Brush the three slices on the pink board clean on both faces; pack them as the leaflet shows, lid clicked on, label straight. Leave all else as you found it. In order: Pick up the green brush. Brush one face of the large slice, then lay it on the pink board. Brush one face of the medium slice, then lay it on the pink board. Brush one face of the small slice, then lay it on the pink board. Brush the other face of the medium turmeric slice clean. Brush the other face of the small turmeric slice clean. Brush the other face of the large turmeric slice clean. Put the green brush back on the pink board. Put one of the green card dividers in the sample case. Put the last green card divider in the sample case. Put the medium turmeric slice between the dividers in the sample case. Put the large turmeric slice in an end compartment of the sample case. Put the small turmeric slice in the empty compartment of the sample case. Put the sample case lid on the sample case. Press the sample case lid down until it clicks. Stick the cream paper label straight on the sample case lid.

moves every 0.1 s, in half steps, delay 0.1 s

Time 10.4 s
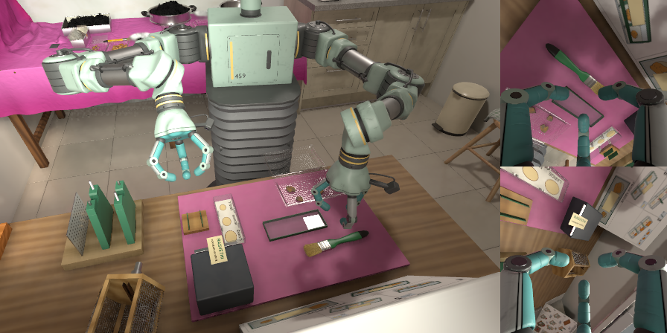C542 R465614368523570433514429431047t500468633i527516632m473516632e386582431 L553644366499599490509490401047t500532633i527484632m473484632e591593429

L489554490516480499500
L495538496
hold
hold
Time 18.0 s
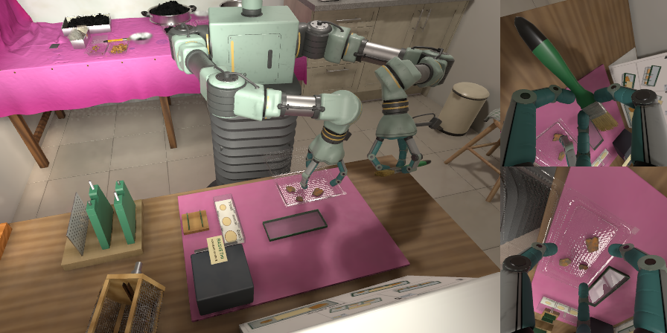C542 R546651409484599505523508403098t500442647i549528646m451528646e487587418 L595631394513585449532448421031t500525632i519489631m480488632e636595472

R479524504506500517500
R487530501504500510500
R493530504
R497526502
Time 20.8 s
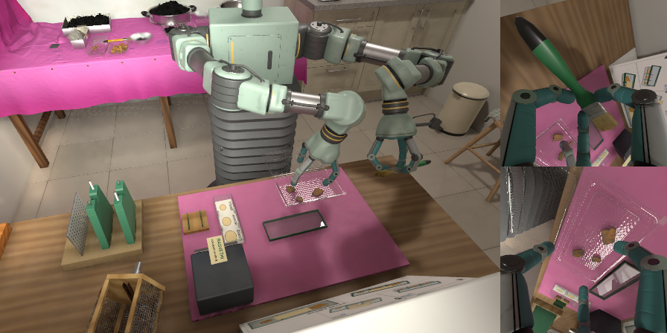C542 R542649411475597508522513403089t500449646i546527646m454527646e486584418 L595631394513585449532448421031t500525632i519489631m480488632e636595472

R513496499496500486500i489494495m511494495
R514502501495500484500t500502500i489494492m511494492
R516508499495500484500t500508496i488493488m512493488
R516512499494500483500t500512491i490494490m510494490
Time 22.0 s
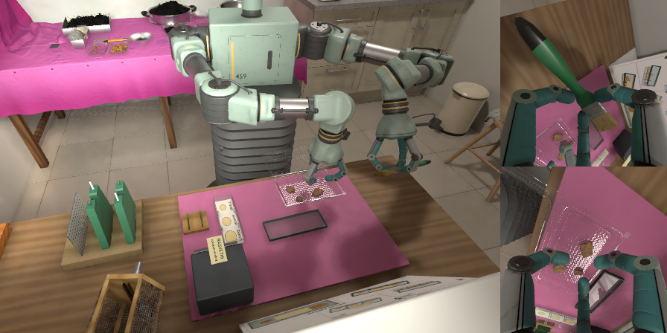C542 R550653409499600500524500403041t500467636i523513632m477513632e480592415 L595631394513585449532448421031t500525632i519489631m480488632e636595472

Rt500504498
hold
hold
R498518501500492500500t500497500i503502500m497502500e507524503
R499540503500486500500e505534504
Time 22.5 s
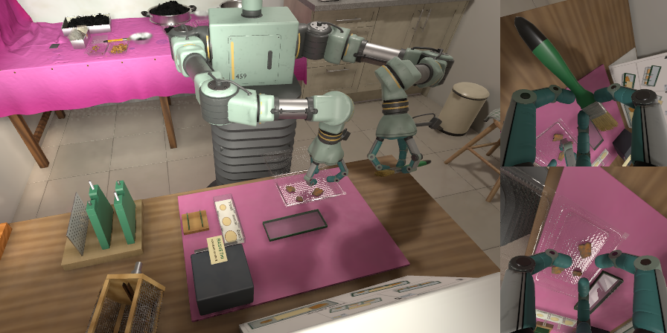C542 R551654409500600500525500403039t500473633i523514633m477514633e480593415 L595631394513585449532448421031t500525632i519489631m480488632e636595472

R499554503502484499500e508544505
R498550501499488498500
R498540501
R498532501
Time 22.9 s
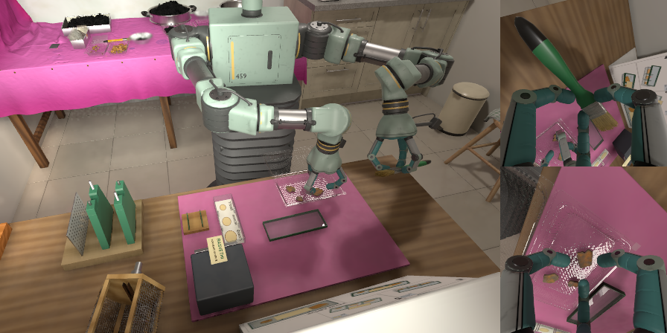C542 R551663409500600500532500405044t500470633i526515633m474515633e480599415 L595631394513585449532448421031t500525632i519489631m480488632e636595472

R499526503
R499520503
R498514504
hold
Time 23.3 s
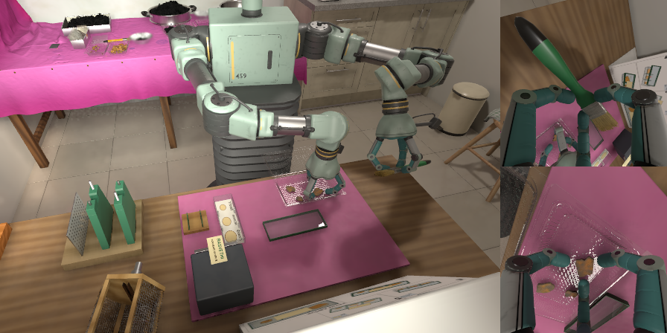C542 R551667409500600500532500405044t500470633i526515633m474515633e481602416 L595631394513585449532448421031t500525632i519489631m480488632e636595472

R497500502t500498501i499499500m501499500
Rt500501500i496498499m503498499
Rt500503499i496497498m504497498
Rt500502499i498499499m502499499
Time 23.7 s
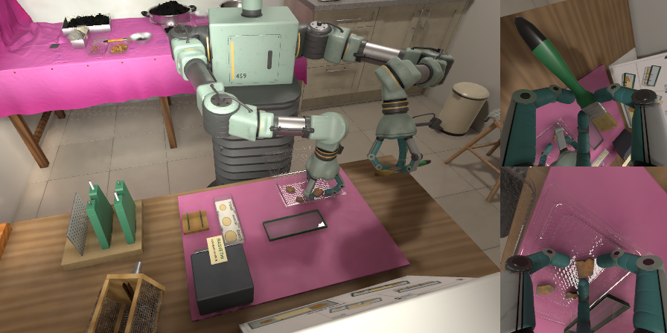C542 R551668409500600500532500405040t500471632i523514632m476514632e481602416 L595631394513585449532448421031t500525632i519489631m480488632e636595472

Rt500499501i503501501m498501501
Rt500503501i498499502m502499502
Rt500504501i497498501m503498501
Rt500505501
Rt500504500i496498500m504498500
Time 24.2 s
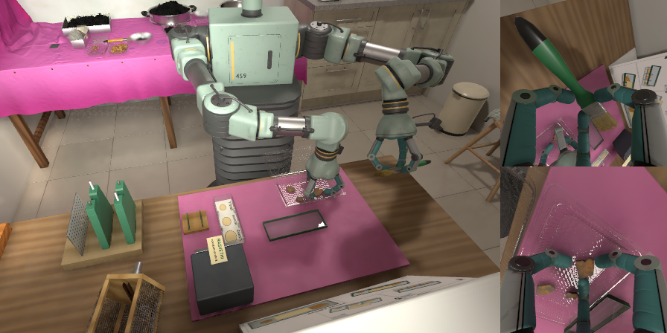C542 R551668409500600500532500405034t500475633i522512632m478512632e481602416 L595631394513585449532448421031t500525632i519489631m480488632e636595472

Rt500503500i496498500m504498500
Rt500503500i496498500m504498500
Rt500503500i496498500m502499500
Rt500499499i499499499m501499499
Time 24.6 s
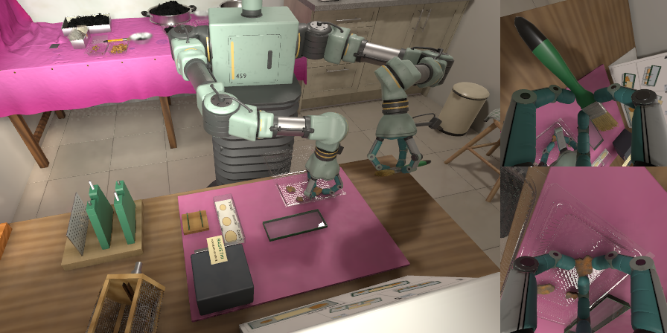C542 R551668409500600500532500405027t500478633i518511633m482511633e481602416 L595631394513585449532448421031t500525632i519489631m480488632e636595472

Rt500501498i496498497m504498497
hold
R497496502t500503499i495497498m505498498
R497478502i496497499
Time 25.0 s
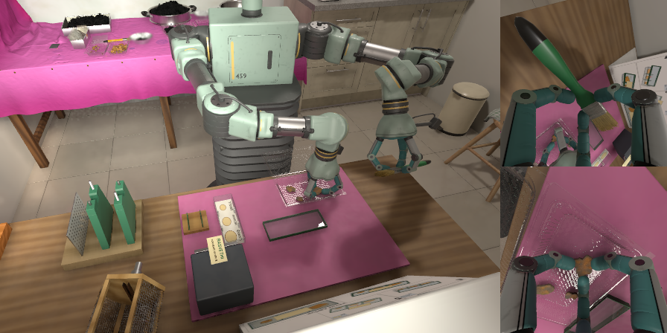C542 R551668409500600500532500405026t500478631i517510631m482510631e481602416 L595631394513585449532448421031t500525632i519489631m480488632e636595472

R494456501m504498499
R480426494496498490500
R458408486493496481500 L494496501
R431402477487496471500e377474465 L469496500500504500500
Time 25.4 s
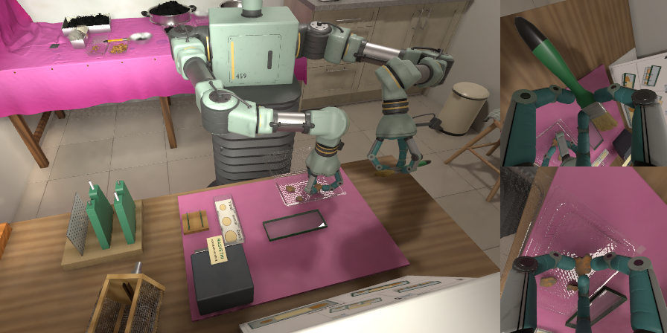C542 R549660408503600499533498406024t500478632i517510632m483509632e475596413 L595631394513585449532448421031t500525632i519489631m480488632e636595472

R415408473482494464500 L437496497502510499500
R406420469480494460500 L403496492502516499500
R405426467479492459500 L383496490502518499500
R407430468479494459500 L372498490502520499500
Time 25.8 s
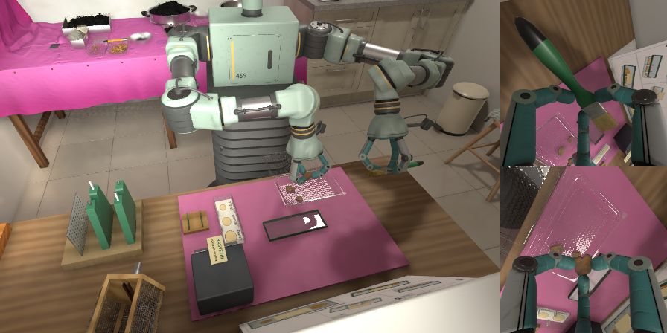C542 R536645403524596489534481408024t500478632i517510632m483509632e448595409 L584631393510585449527448419031t500525632i519489631m480488632e631595463

R407432468479494459500 L367498490503522501500
R407434468479494459500e352538530 L367498490503522501500
R407436468478494460500e356542542 L367496490501522502500e422484416
R407438468478494460500 L367496490500522500500e414480422
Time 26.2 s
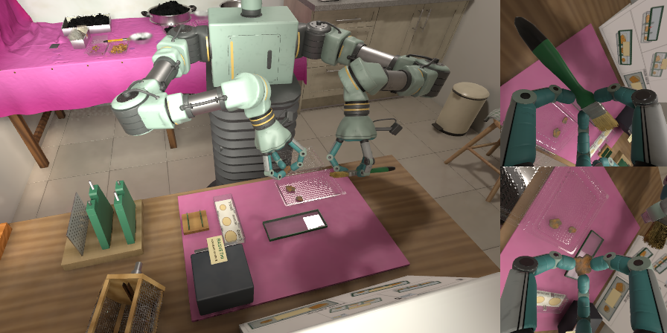C542 R521633396548585479530462413024t500478632i517510632m484509632e421600413 L561631390504586449517450415031t500525632i519489631m480488632e619594448

R410440469479494462500i497496498m502498499 L366496489500522500500e415482428
R421448471481496465500 L367498490500520500500e409480429
R439458477483496473500 L372498490500520500500e411480440
R464476487489498483500 L390498493500518500500
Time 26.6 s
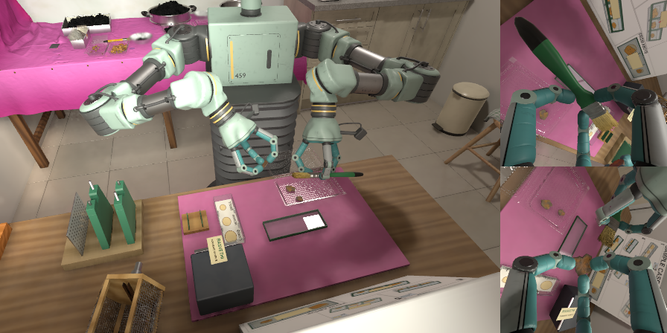C542 R506622390567569471522445419024t500478632i517509632m484509632e401606422 L537631388498586449505450414031t500525632i519489631m480488632e603589436

L414496494498514501500
L450496498499508503500
hold
hold
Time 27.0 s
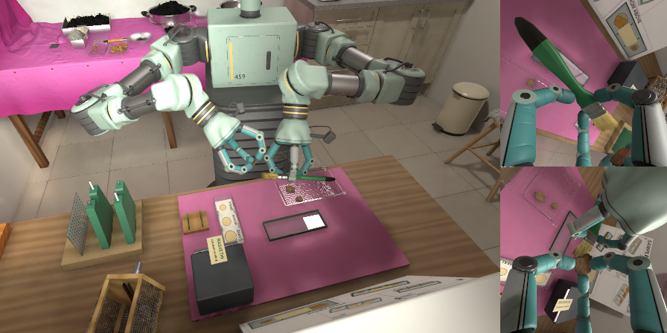C542 R503620389570564470519441421024t500478632i517509632m484509632e398607424 L523631386493586450499449414031t500525632i519489631m480488632e595589431

hold
hold
hold
hold
R504498502
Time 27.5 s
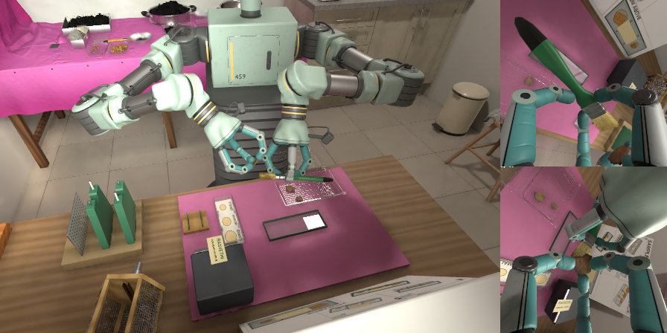C542 R503620389570564470519441421024t500478632i517509632m484509632e398607424 L523631386493586450499450414031t500525632i519489631m480488632e595589431

L503498501
hold
hold
hold
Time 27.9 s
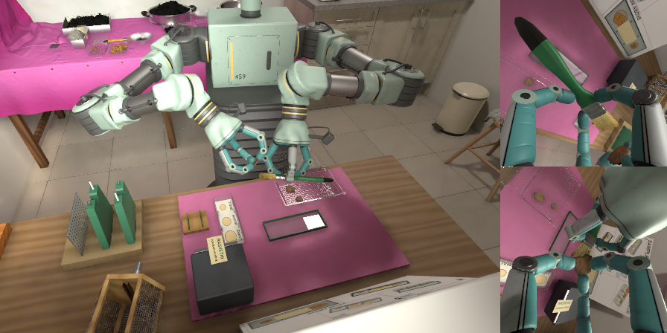C542 R503620389570564470519441421024t500478632i517509632m484509632e399607424 L523631386493586450499450414031t500525632i519489631m480488632e595589431

L486482511
L470470521
L467464523
Ri498496497m501498499 L477472519
L499476514
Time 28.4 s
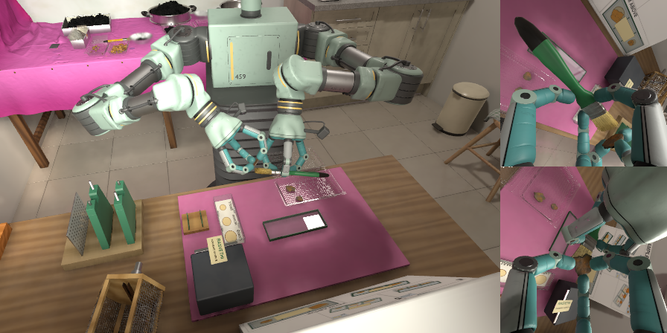C542 R503620389570564470519441421024t500478632i517509632m484509632e399607424 L519627389493586450499449414031t500525632i519489631m480488632e591585429

L517476516
R504498502 L529474517
L530476519
L525490510
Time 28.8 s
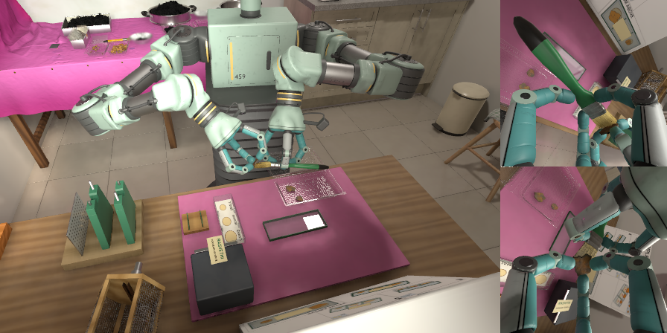C542 R504620389570564470519441421024t500478632i517509632m484509632e399607424 L521624391493586450499449414031t500525632i519489631m480488632e594582431

L513508499
L489524486
L469528479
L463518490
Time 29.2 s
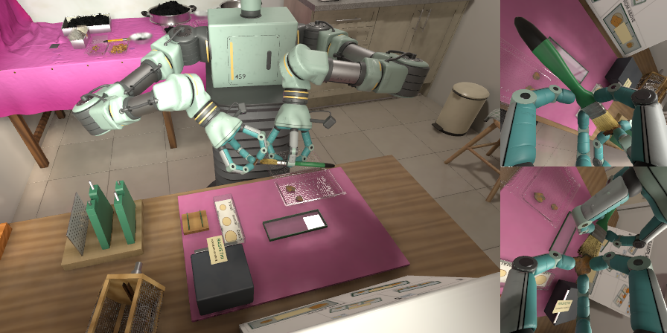C542 R504620389570564470519441421024t500478632i517509632m484509632e399607424 L522625390493586450499450414031t500525632i519489631m480488632e594585430

L474502504499500498500
L498486515
L515476521
L530474522
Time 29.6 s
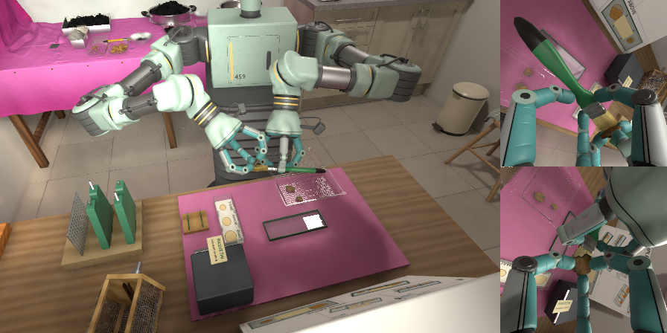C542 R503621389570564470519441421024t500478632i517509632m484509632e399607424 L518626390494586449499449414031t500525632i519489631m480488632e592583429

L530476519
L526490508
L512508497
Rt500504498i498497499 L491524485
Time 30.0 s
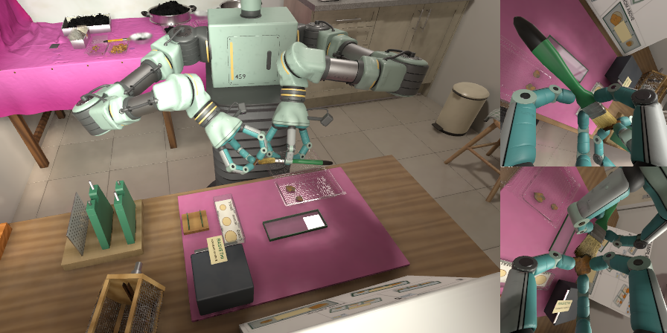C542 R504620389570564470519441421024t500478632i517509632m484509632e399607424 L523623393493586449498449414031t500525632i519489631m480488632e596582432

L469528479
L465514482
L475492490
L498476501
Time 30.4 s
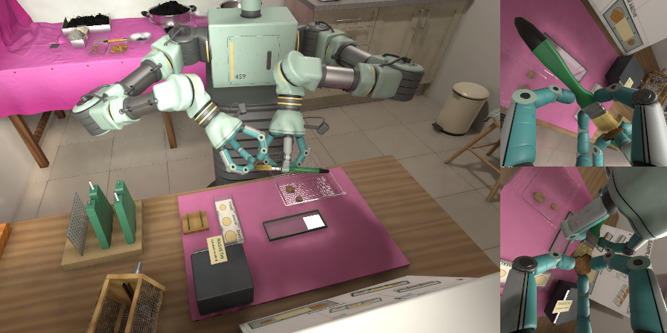C542 R504621389570564470519442421024t500478632i517509632m484509632e399607424 L519627389493586450498450414031t500525632i519489631m480488632e591585429

L516470511
L530472519t500493496i501503500m501505498
L532476518
L525490510
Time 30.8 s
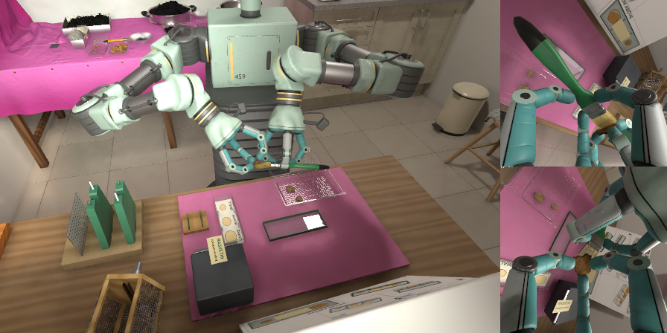C542 R504620389570564470519441421024t500478632i517509632m484509632e399607424 L521623391493586449499449414031t500525632i519489631m480488632e594582431

L512508497
L489524486
L470530481
L463518490
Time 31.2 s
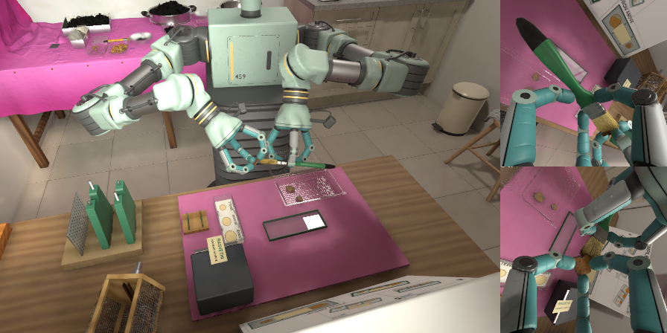C542 R504620389570564470519441421024t500478632i517509632m484509632e399607424 L522625390493586449498449414031t500525632i519489632m480488632e594584430

L474502504
L496486517
L515478521
L530474522
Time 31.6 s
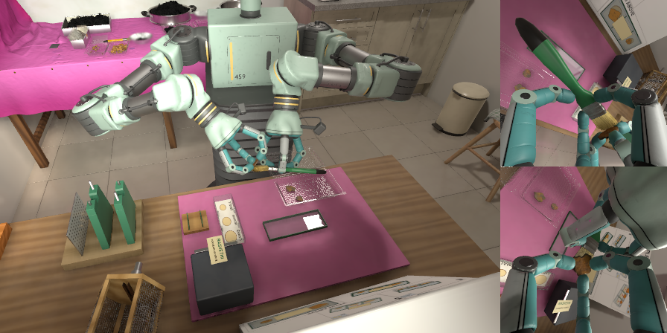C542 R503621389570564470519441421024t500478632i517509632m484509632e399607424 L518626390494586449498449414031t500525632i519489632m480488632e592583430

L532474518
L526490508
L512508497
L489524486
